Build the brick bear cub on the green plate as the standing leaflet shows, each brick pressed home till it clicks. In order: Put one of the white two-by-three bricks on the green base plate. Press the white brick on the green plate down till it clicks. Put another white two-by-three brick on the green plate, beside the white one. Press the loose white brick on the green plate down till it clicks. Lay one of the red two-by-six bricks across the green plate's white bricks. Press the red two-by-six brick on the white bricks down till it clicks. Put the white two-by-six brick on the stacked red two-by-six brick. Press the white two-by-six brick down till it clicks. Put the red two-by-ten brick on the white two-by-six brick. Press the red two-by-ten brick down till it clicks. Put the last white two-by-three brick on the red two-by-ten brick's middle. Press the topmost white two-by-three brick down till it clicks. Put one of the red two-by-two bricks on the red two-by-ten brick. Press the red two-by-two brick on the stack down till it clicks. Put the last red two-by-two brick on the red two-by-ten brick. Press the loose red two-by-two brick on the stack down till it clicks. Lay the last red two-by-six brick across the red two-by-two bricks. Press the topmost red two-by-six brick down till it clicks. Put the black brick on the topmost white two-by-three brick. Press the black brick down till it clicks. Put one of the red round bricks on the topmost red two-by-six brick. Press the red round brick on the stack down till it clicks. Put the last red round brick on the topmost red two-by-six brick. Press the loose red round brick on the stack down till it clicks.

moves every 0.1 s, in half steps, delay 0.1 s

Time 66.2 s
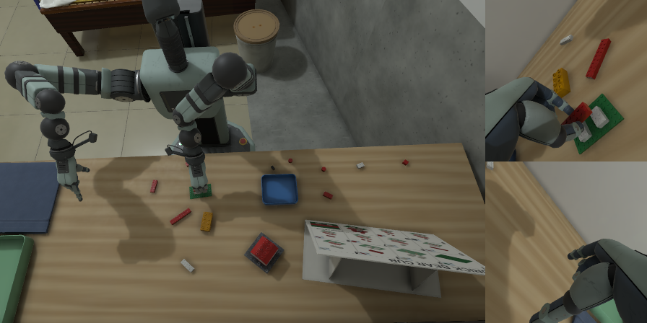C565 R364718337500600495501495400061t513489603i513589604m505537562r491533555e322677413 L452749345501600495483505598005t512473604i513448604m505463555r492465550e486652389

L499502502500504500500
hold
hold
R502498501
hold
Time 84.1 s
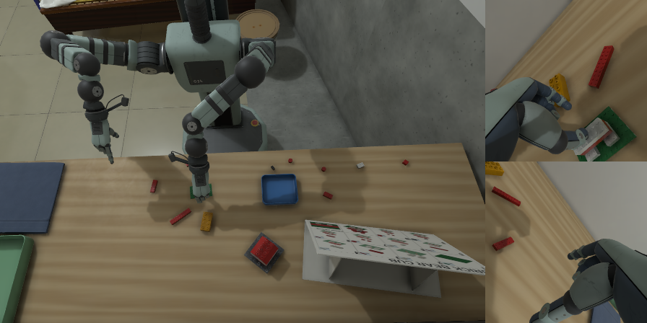C565 R383718369500600495502495400061t513489603i513589604m505537562r491533555e340677443 L453748338491600502486496599020t513483603i513437605m506464562r492466555e498671403

L505540507474498494500t499502502
L505540507480500495500
hold
L504544500497500496500
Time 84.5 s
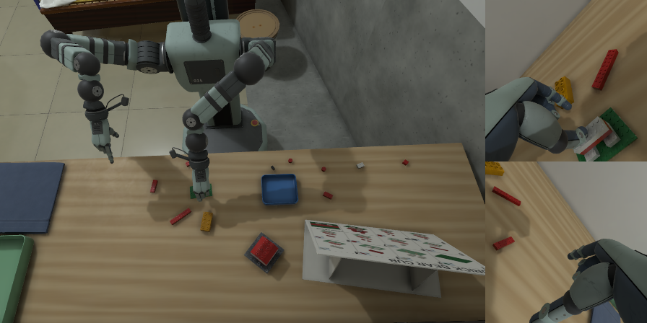C565 R383718369500600495502495400061t513489603i513589604m505537562r491533555e340677443 L453748339493599490485508598018t514481603i513437605m506464562r492466555e498669404

L505544498t498505502
hold
R503502493t500502500i500499500 L505542498t497505502
R515508483500496500500t500505501i500496501 L505532498t497506502
R530516470500490500500t500508501i500492501 L504518497
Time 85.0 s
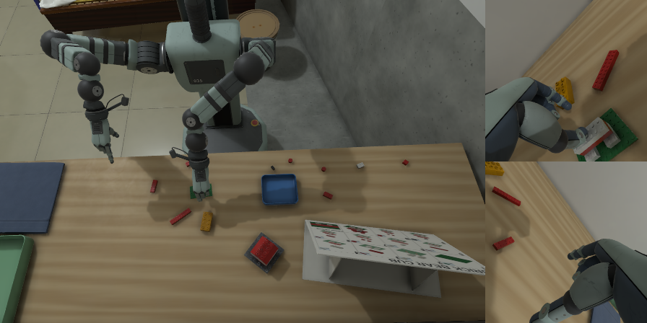C565 R383718369500600495502495400060t513490603i513588604m505537562r491533555e340677443 L453748339493599490484509598019t514482604i513437605m506464562r492466555e498669404

R549526455502484501500t500510501i500490501 L503508495t497506502
R565534445500480500500t500511500i500489500 L502500496t497506502
R574538438500476500500t500511500i500490500 L502494501t497504501
R577538437498474499500t500511500i500490500 L503490504t498502500
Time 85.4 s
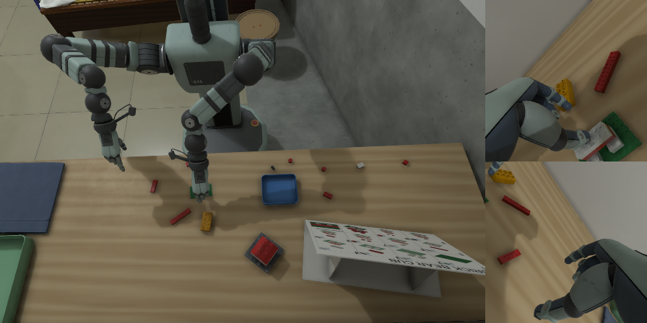C565 R394725358500600495515495401041t513503605i513576605m505537562r491533555e347673432 L453747337494599491484508598024t512487606i513437605m506464562r492466555e497669405

R577540437498474499500t500511500i500489500 L511484505498502499500t499500499
R578540435498474499500t500511500i500489500 L527482504t501497499
R578540435498474499500t500503500i500495500 L553488501501502498500t502496499
R578542435499474497500t501517496i501482496m500500498r500501498 L579494498502504496500
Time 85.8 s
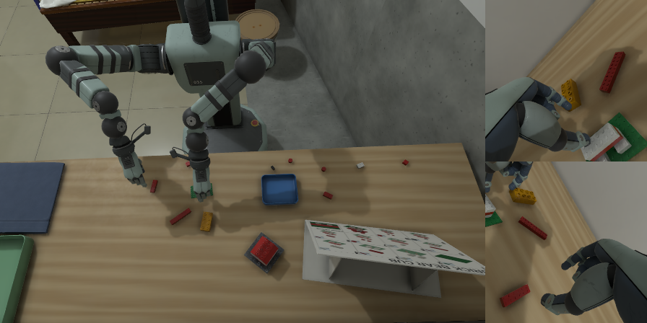C565 R408732345501600495531495405024t513514605i513564605m505537562r491533555e355673421 L456744338494599490485509599024t511487606i513437605m506464562r492466555e500667406

R576542435501474498500t500498500i500499500m499500500r500501500 L595494497502506496500t501498499e581492503
R574540438500476500500t500500501i500500501m500500501 L601496498504506497500
R566536445498478499500t500500501i500501501m500500501r500500501 L603498499504506497500
R556532454498480499500t501519495i502482495m500500498r500500499e552536452 L602498500502506496500
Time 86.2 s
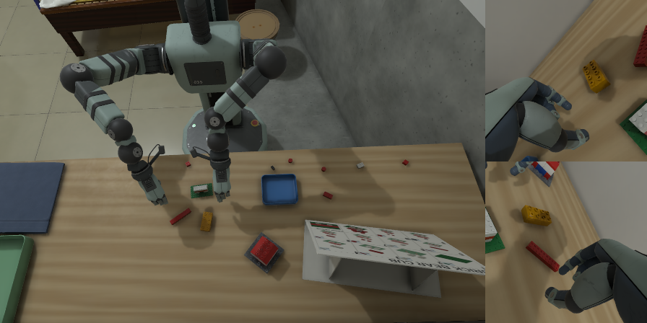C565 R424741331502600496549496413016t513519604i513558605m505536562r491534555e368676406 L474744337496600492489508599021t512484604i513437605m506464562r492466555e515664408

R541526466498486499500t500501500i500501500m500501500r500499500 L600498500502506496500
R528520478498490499500i499506501m500500501 L596496500502506496500
R514510489498494499500r500500501 L584496501502506496500
L571498501502504496500
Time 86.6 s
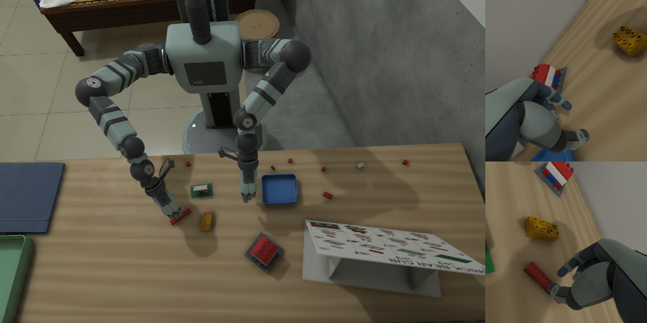C565 R434747322503600496558495419009t513524604i514555605m505537562r491533555e377682398 L495744337498600494494506600021t512484604i513437605m506464562r492466555e532664413

L554498499
R499500502500500500500 L538498499501502498500
R499500502 L520498501
hold
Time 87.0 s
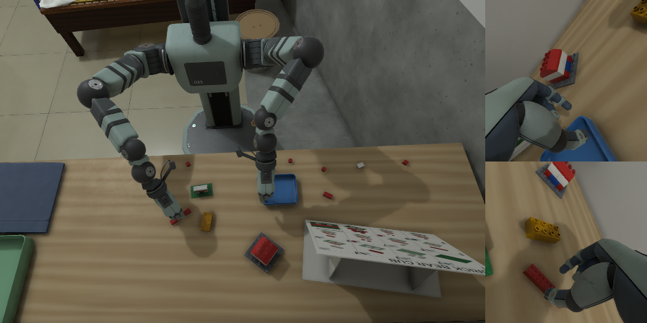C565 R434748322503600496559495420016t513519605i513559605m505537563r491534556e378682398 L508743336500600495497505600021t512484604i513437605m506464562r492466555e541665416

L501500503
hold
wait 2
L496498503
hold
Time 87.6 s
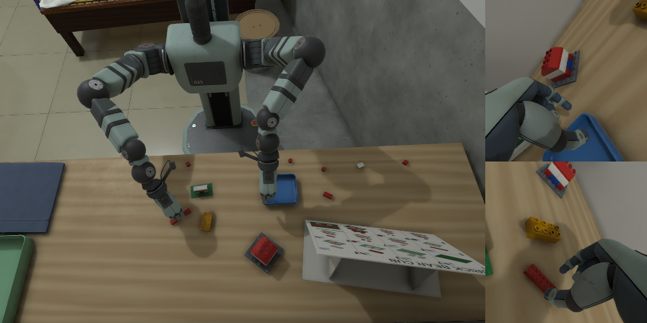C565 R434748322503600496559495420016t513519605i513559605m505537563r491534556e378682398 L509744336500600495497505600021t512484604i513437605m506464562r492466555e541665416

hold
hold
R498506499
R498514495500502500500
R496520494
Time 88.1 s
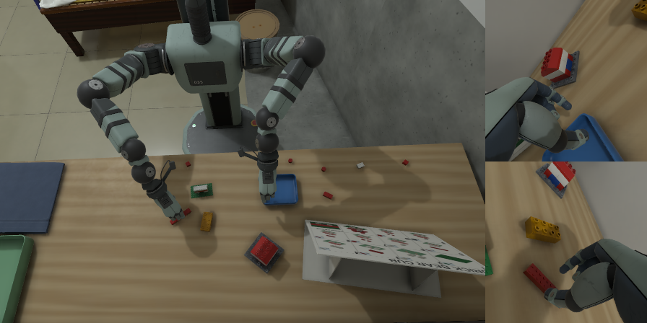C565 R434749321503600496559495420016t513519605i513559605m505537563r491534556e378683397 L508743337500600495497505600021t512484604i513437605m506464562r492466555e540665416

R496522494
R499522497
R500520500
R499516502
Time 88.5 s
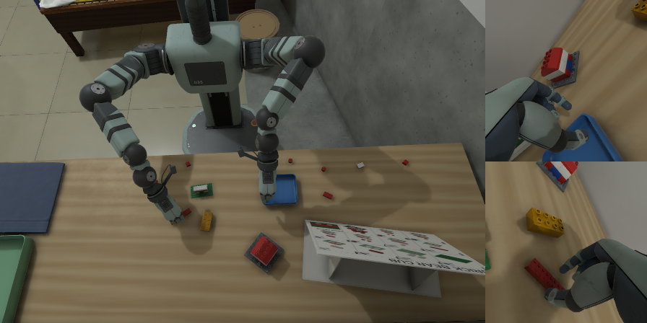C565 R434753320503600496559495419016t513519605i513559605m505537563r491534556e379685396 L508743336500600495497505600021t512484604i513437605m506464562r492466555e540665416

R499510502
hold
hold
R498500504500502500500t500501500
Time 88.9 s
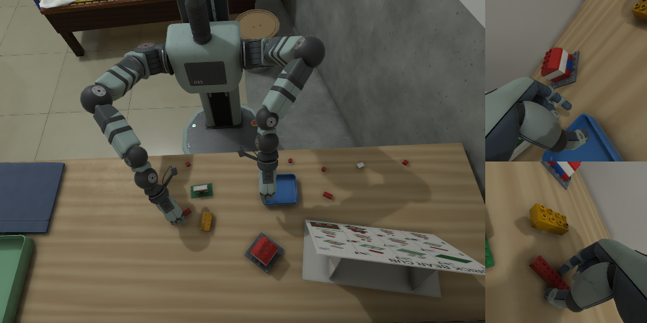C565 R434755320503600496559495419016t513519605i513559605m505537563r491534556e379686396 L508743337500600495497505600021t512484604i513437605m506464562r492466555e540665416

R498498504t500506499i500496499m500500499r500500499
Rt500506499i500495499m500500497r500500497
Rt500506499i500495499
Rm500500497
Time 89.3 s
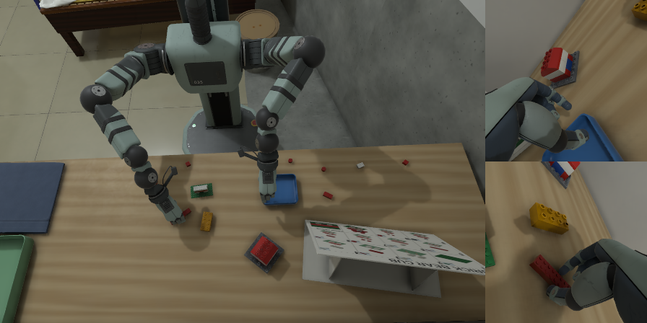C565 R434755320503600496558495419008t513525604i513555604m505537560r491534553e378686396 L508743336500600495497505600021t512484604i513437605m506464562r492466555e540665416

Rt500498501i500502501m500500502r500500502
Rt500500501i500499501
Rt500502501
Rt500504500i500496500
Rt500504500i500495500
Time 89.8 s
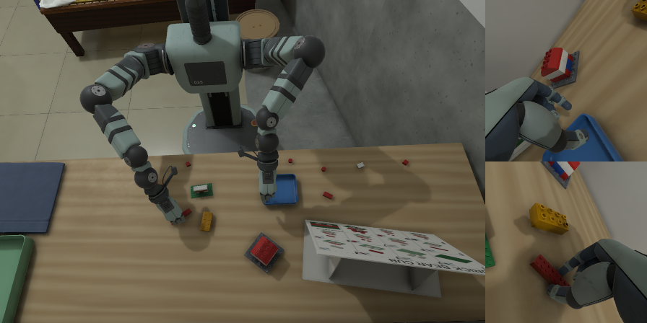C565 R434755320503600496558495419007t513525605i513554605m505536562r491534555e378686396 L508743336500600495497505600021t512484604i513437605m506464562r492466555e540665416

Rt500504499i500497499
R499496502t500506498i500495498m500500498r500500498
R501482503i501495498m500500497
R505466509500504500500t500507498i501494498r500500497
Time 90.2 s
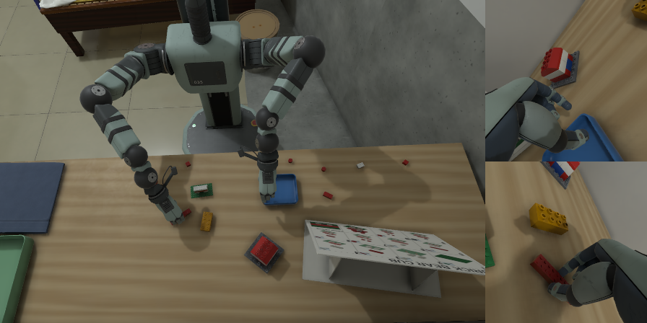C565 R434755320503600496558495419004t513528604i513552605m505537561r491534554e378686396 L508743336500600495497505600021t512484604i513437605m506464562r492466555e540665416

R521456530500516500500i501494499m500500497
R538456554500530500500m500500497r500500498
R553460570499540502500r500500498
R557470576499544502500e543462507
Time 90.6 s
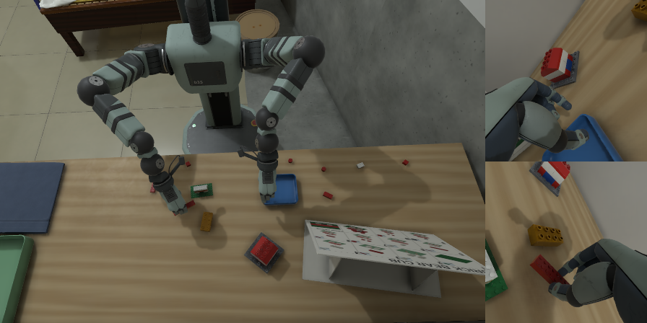C565 R439746328503600496545495411004t512528604i513552605m505537558r491534552e379680399 L508743336500600495497505600021t512484604i513437605m506464562r492466555e540665416

R552478572500540500500
R544486561500534500500t501506499m500500499r500501499
R532498544500526500500
R523510531502516501500
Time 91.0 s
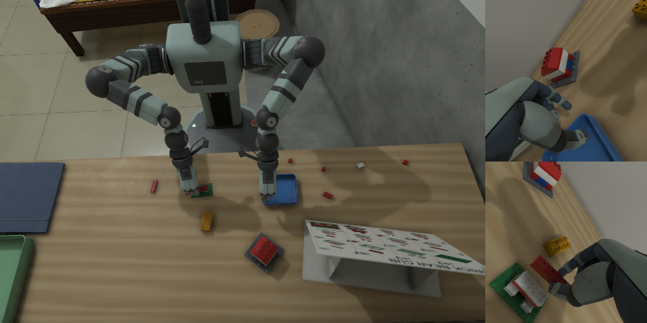C565 R450742341501600494519494402004t512528605i513552606m505537557r491535550e389672401 L508743336500600495497505600021t512484604i513437605m506464562r492466555e540665416

R510510516502508501500
hold
hold
hold
R494506504499502497500
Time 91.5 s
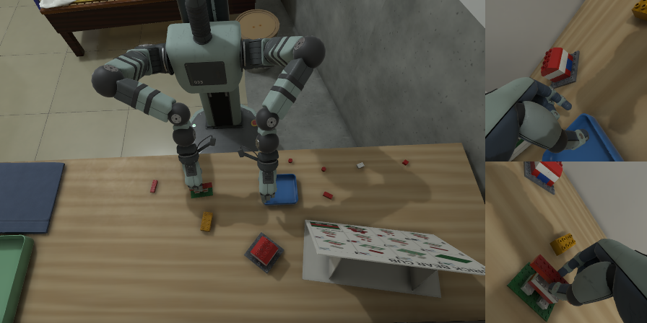C565 R452744344500600495514495401004t513528605i513552606m505537556r491535550e394671400 L508744336500600495497505600021t512484604i513437605m506464562r492466555e540665416

R491514505499506497500
R492514503
R495508502
R497504501
